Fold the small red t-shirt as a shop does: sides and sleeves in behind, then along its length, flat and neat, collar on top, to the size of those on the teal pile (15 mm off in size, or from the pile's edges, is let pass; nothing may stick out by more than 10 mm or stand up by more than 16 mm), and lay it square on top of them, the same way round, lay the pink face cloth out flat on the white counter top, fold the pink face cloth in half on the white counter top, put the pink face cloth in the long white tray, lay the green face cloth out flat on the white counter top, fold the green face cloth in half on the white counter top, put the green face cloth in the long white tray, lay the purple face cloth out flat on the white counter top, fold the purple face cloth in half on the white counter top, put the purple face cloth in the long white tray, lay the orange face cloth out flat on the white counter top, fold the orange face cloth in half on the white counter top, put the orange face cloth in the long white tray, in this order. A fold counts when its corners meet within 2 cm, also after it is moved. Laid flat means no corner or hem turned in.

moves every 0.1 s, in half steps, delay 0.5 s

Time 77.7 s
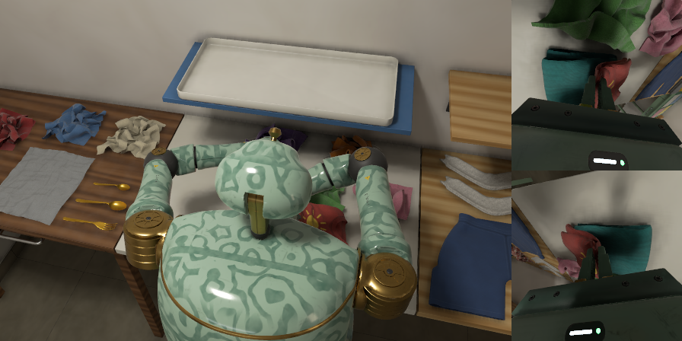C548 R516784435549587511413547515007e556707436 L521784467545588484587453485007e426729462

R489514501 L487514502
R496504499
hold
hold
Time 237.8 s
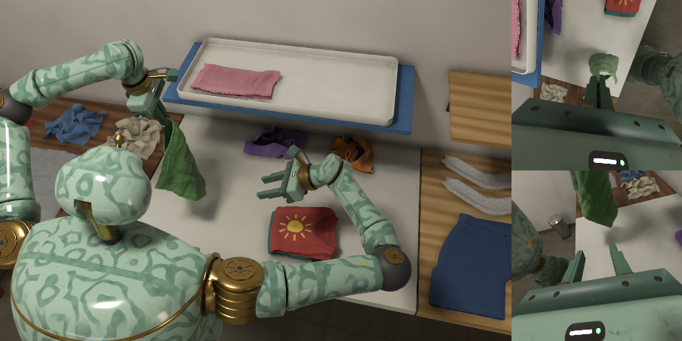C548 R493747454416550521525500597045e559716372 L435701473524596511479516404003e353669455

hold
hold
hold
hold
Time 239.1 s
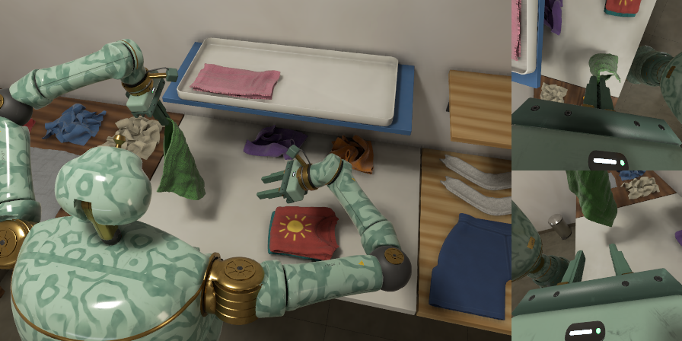C548 R493747454416550521525500597045e559716372 L435701473524596511479516404003e353669455

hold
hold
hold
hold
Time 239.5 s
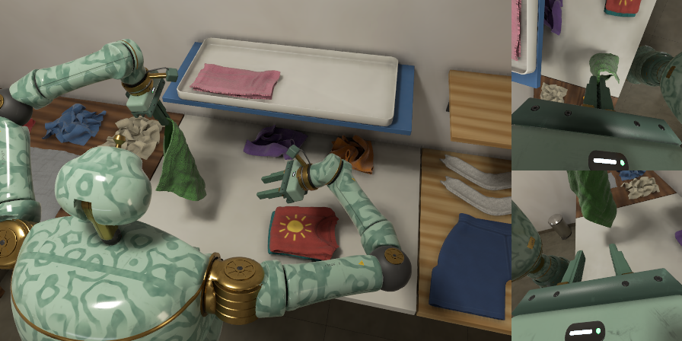C548 R493747454416550521525500597045e559716372 L435701473524596511479516404003e353669455

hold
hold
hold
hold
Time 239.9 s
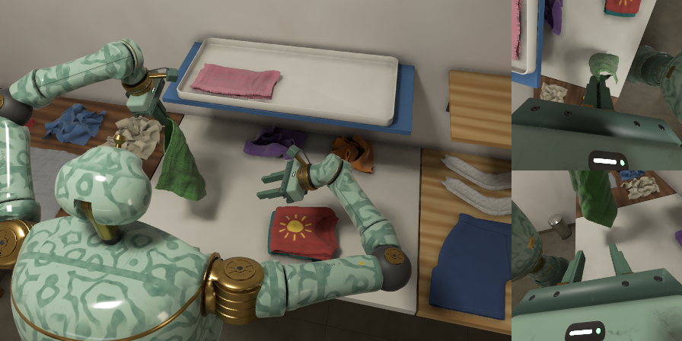C548 R493747454416550521525500597045e559716372 L435701473524596511479516404003e353669455

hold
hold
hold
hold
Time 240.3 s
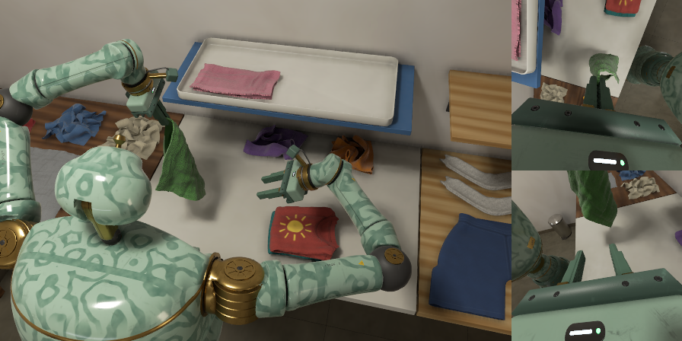C548 R493747454416550521525500597045e559716372 L435701473524596511479516404003e353669455

L498500499500490500500
L498500499500480500500
L499498498500474500500
L499498498500472500500
L500498500500470500500
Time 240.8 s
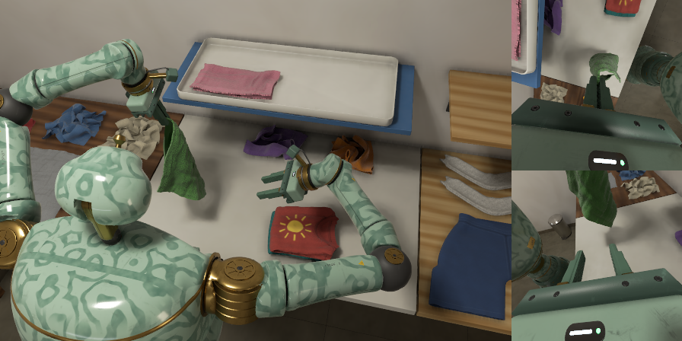C548 R493747454416550521525500597045e559716372 L435701473524596511479516404003e353669455

L500500500500470500500
L498498499500470500500
L496498499500468500500
L498498499500468500500
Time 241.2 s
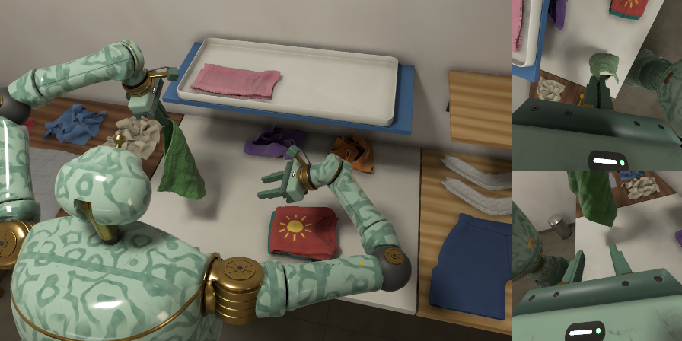C548 R493747454416550521525500597045e559716372 L434701473522596514493516402003e353666454

L499500498500468500500
L499500498500466500500
L498498499500464500500
L498498499500464500500
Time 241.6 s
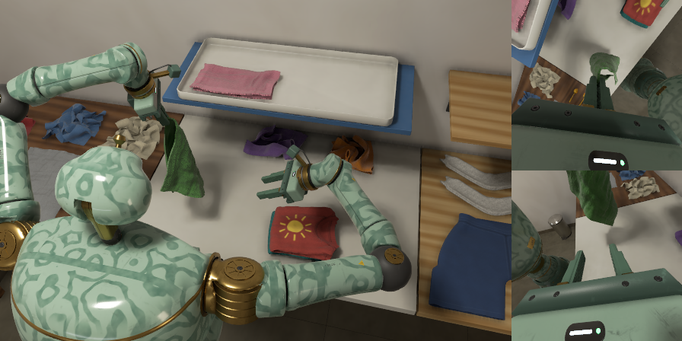C548 R493747454416550521525500597045e559716372 L434701473518596519514517402003e354662451

L498498499500464500500
R493498502501502502500 L498500499500464500500
R486498506503504505500 L499498498500464500500
R481496509502504507500 L499498498500464500500
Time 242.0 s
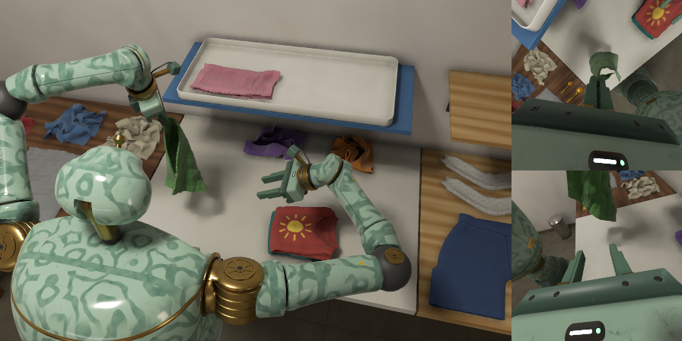C548 R493747454416550521525500597045e559716372 L434701473513596523538517409003e356658449

R479496508502504509497 L498498499500464500500
R477496508503504509500 L498500499500464500500
R476496510503504509500 L498500499500464500500
R474494511503504509500 L499498498500464500500
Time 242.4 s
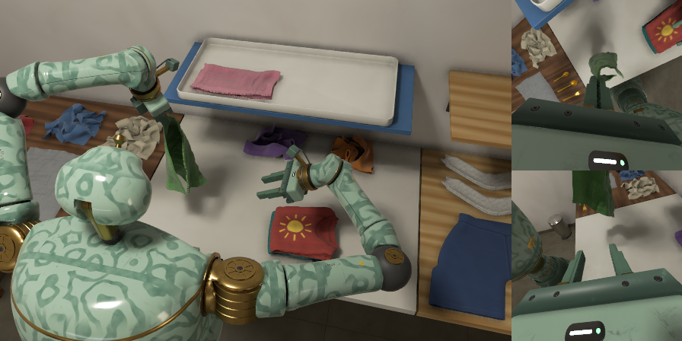C548 R492747455416549522526500597045e559716373 L434701473506596526560517422003e359653445

R472496510503506509500e498506508 L498500499500464500500
R471496512505506510500e498506508 L498500499500464500500
R471494512505506512497 L498500499500466500500e518498495
R471494512505506512500 L498496499500466500500e515504505
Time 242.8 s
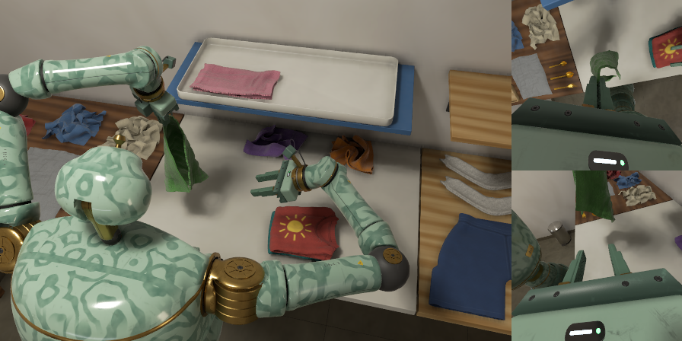C548 R488746457414543526528500596042e558718374 L433701473499596526579517441003e363649442

R471494512505506512500 L498500499500466500500e515506507
R471494512503506511500 L498500499500468500500
R472496510503506511500 L498500499500468500500e515502498
R474496511503506509500 L498498499500468500500e514504502
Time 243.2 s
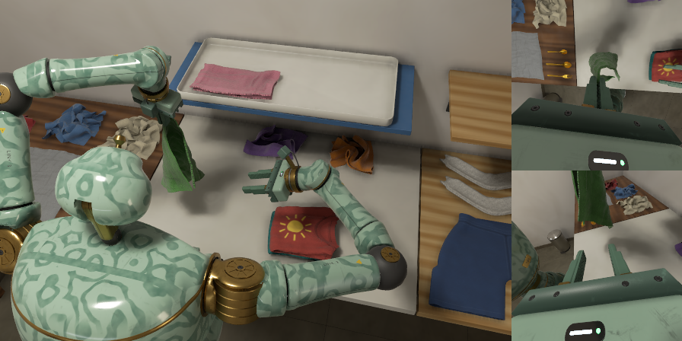C548 R482746459412536530532499595042e557720376 L433701474492596525591517463003e368647439

R474496511503506509500 L498500499500470500500
R476496510503504509500 L498498499500472500500e511506505
R479496508503504509500 L499498498500472500500e505524525
R481496509504504507500 L498500499500474500500e501548546
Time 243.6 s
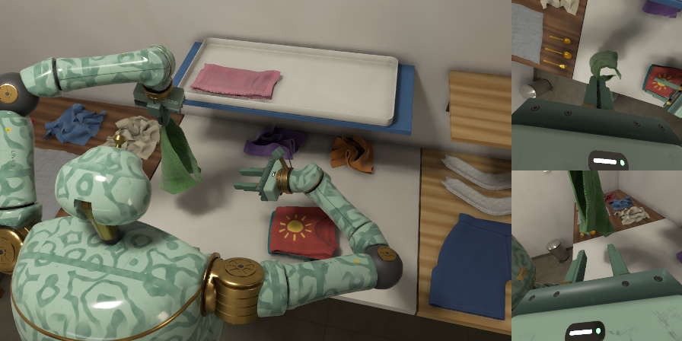C548 R476745462411528535536500593039e556723378 L433701474486596523598517486003e371647440

R483498507503504505500 L497502503502476499500e497566558
R489498503 L496502505e498552543
Le499522518
R499498498 L499498498500498500500
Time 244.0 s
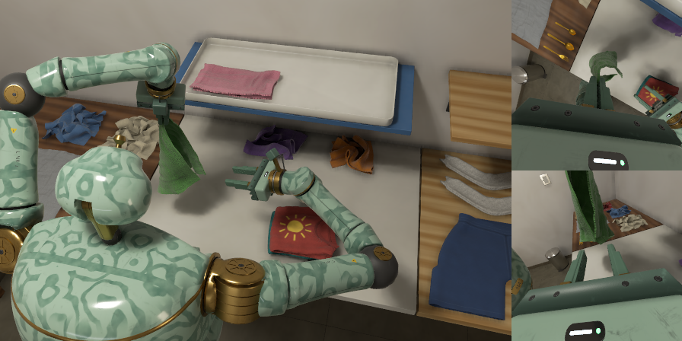C548 R471744464410521538539500592039e555727380 L432700474482596520598517508003e373650442

hold
L500498500
hold
hold
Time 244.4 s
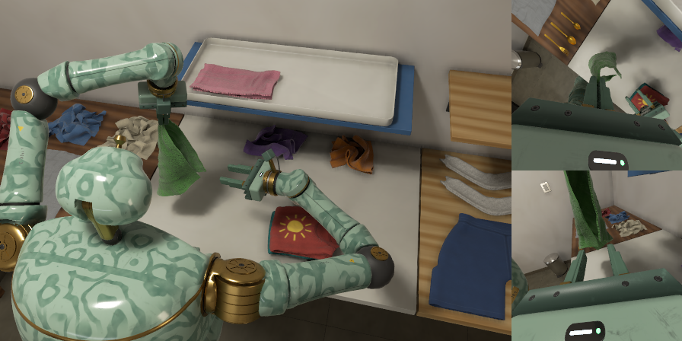C548 R468744466410518541541500591039e554728381 L432701474480596518597516520003e373659450

hold
hold
hold
hold
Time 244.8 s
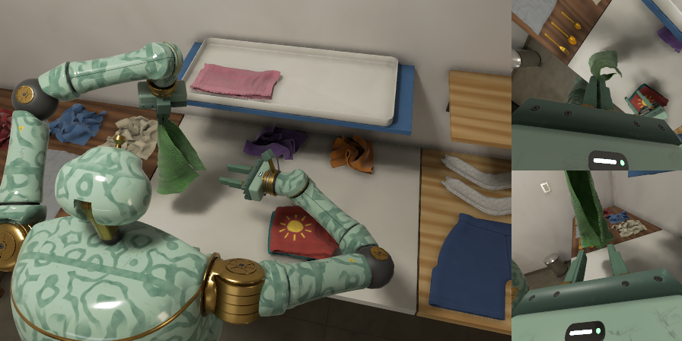C548 R468744465410518541541500591039e554728381 L432701474480596517596516521003e373659450

hold
hold
hold
hold
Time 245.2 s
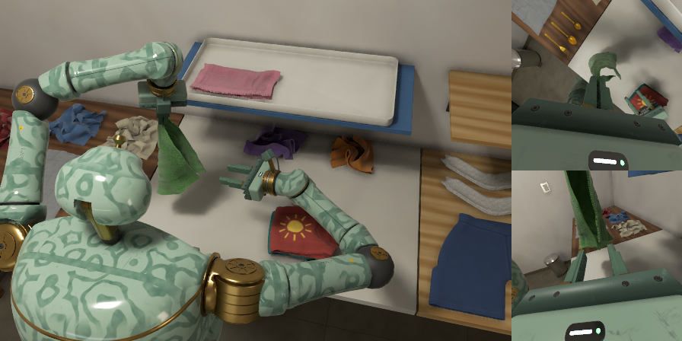C548 R468744465410518541541500591039e554728381 L432701474480596518596516521003e373659450

hold
hold
hold
hold
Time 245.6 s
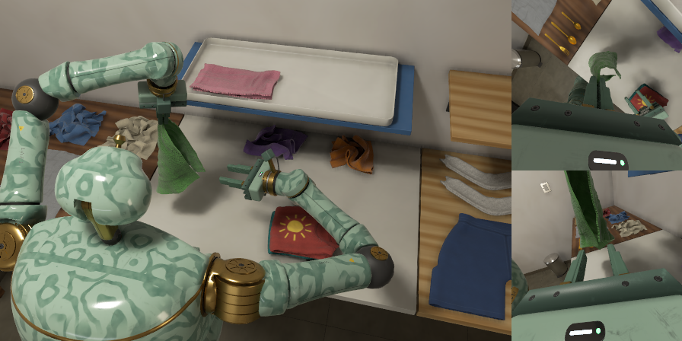C548 R468744465410518541541500591039e554728381 L432701474480596518596516521003e373659450

hold
hold
R489504507501500502496
R479508515503502505489
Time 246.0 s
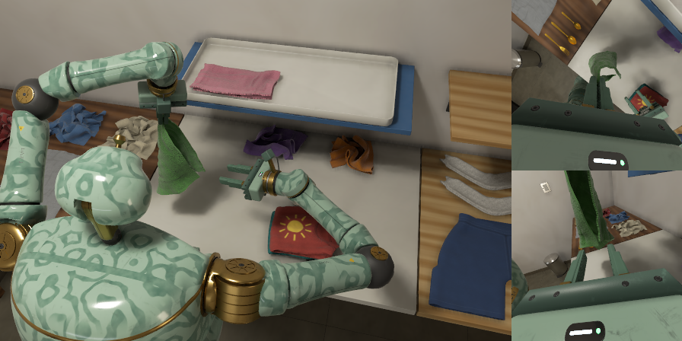C548 R468744465410518541541500591039e554728381 L432701474480596518596516521003e373659450

R471512521503502505500
R468512522503502505492
R465510521503504505500
R464510523503504505500
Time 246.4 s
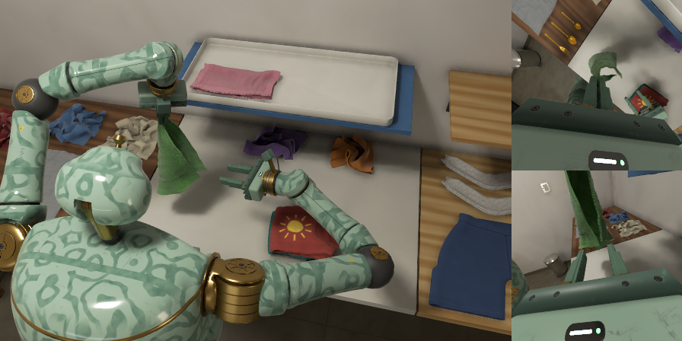C548 R467744466410517541541500591038e553729381 L432701474480596518596516521003e373659450

R465508521503502505500
R465506519501502502500
R466504517
R468504516
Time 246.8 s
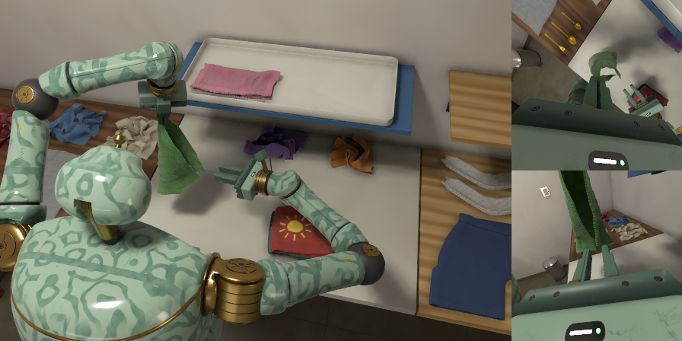C548 R461747470410513543543500590020e549734386 L432701474480596518596516521003e373659450

R471504514
R476502512
hold
R496500501
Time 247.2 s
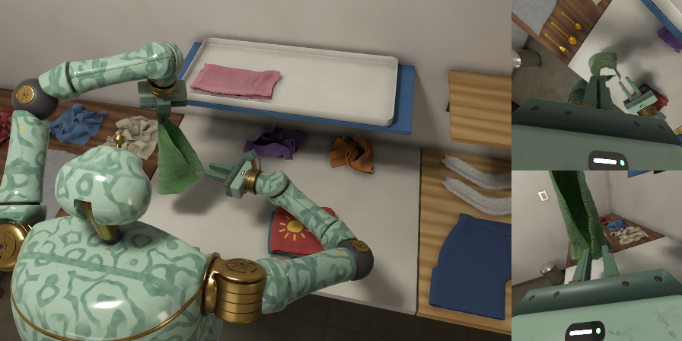C548 R453748475411511544544500590020e545737392 L432701474480596518596516521003e373659450

hold
hold
hold
hold
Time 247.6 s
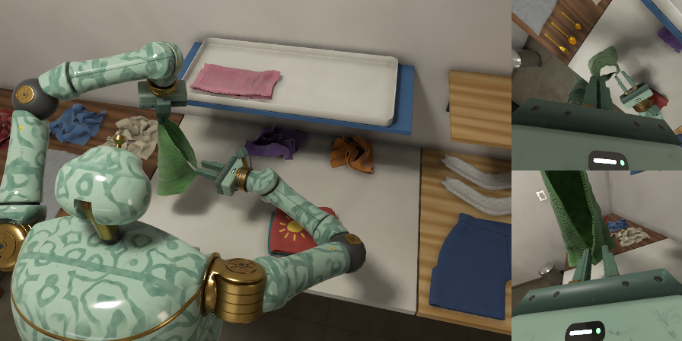C548 R448749477411511544544500590020e542738396 L432701474480596518596516521003e373659450

hold
hold
hold
hold
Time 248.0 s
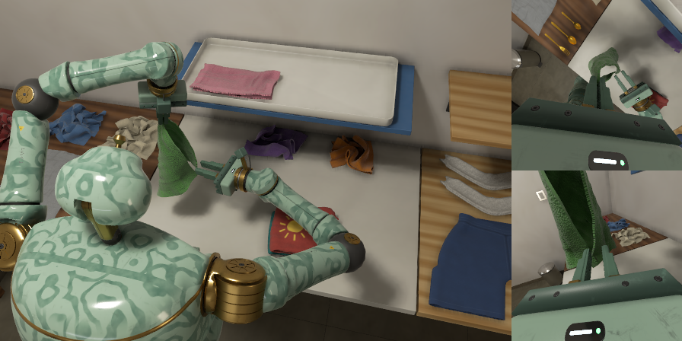C548 R448749477411511544544500590020e542738396 L432701474480596517596516521003e373659450

hold
hold
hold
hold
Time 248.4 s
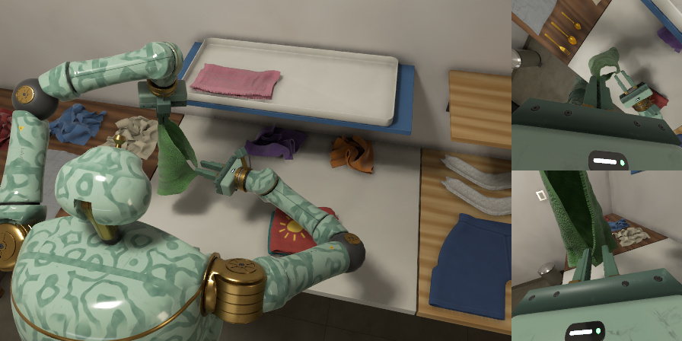C548 R448749477411511544544500590020e542738396 L432701474480596517596516521003e373659450

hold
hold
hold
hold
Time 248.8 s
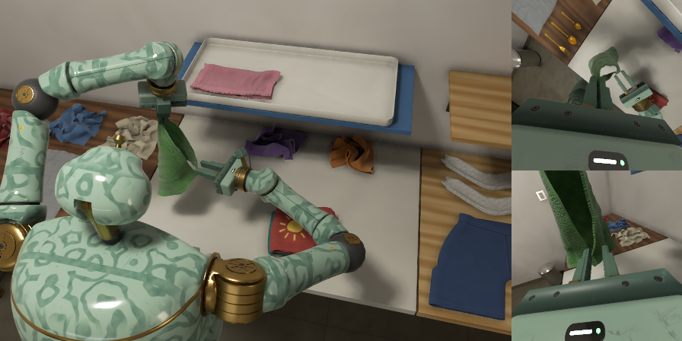C548 R448749477411511544544500590020e542738396 L432701474480596518596516521003e373659450

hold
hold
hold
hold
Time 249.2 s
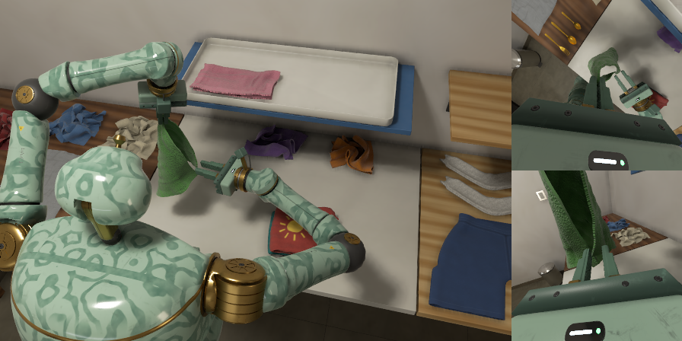C548 R448749477411511544544500590020e542738396 L432701474480596518596516521003e373659450

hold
R508498494500500500503
R516496488500500500505
R522496484
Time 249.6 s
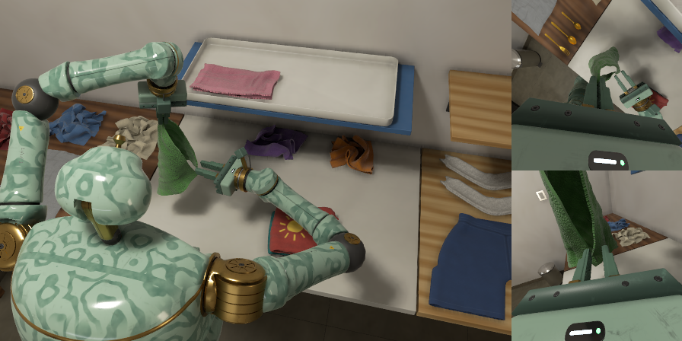C548 R448749477411511544544500590020e542738396 L432701474480596518596516521003e373659450

R524496484500500500503
R523496486
R519496487
R509498490
hold
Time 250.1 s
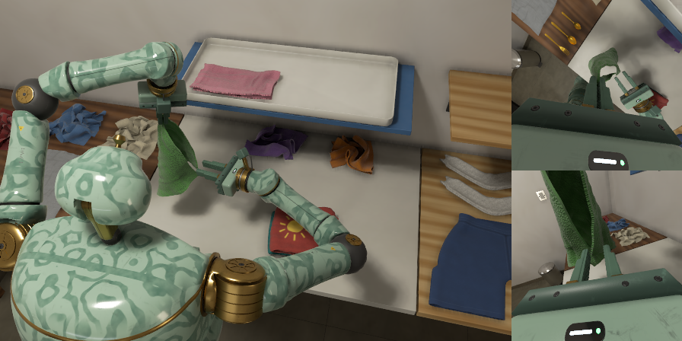C548 R451749476411511544544500590025e544737393 L432701474480596517596516521003e373659450

hold
hold
hold
hold
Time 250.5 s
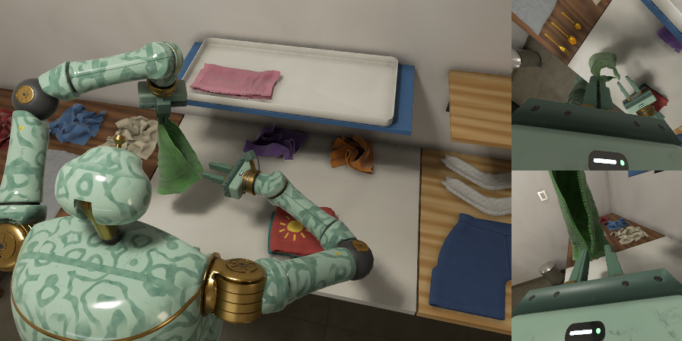C548 R455748473411511544544500590028e546737390 L432701474480596517596516521003e373659450

hold
hold
hold
hold
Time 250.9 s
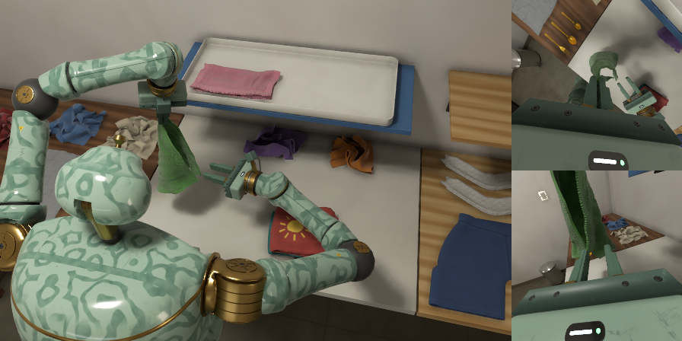C548 R455748473411511544544500590028e546737390 L432701474480596517596516521003e373659450

hold
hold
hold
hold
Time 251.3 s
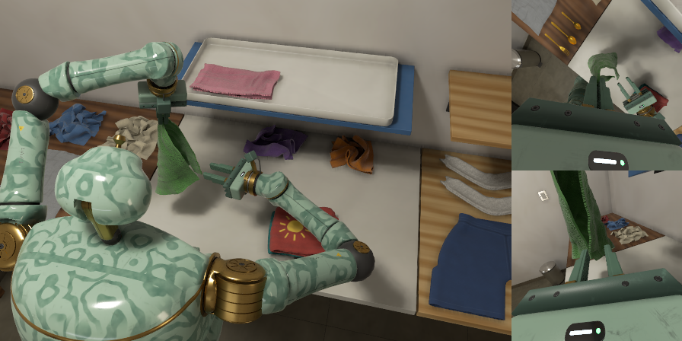C548 R455748473411511544544500590028e546737390 L432701474480596518596516521003e373659450

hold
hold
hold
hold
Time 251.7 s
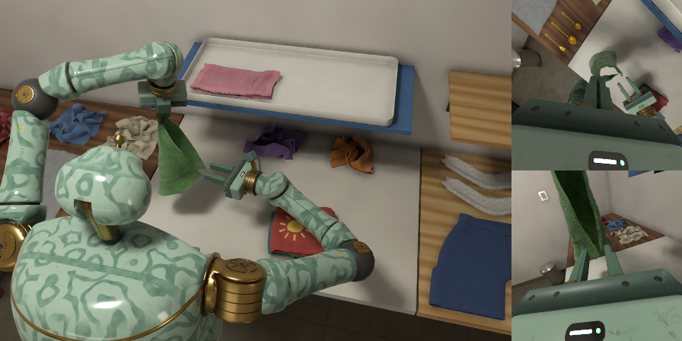C548 R455748473411511544544500590028e546737390 L432701474480596518596516521003e373659450

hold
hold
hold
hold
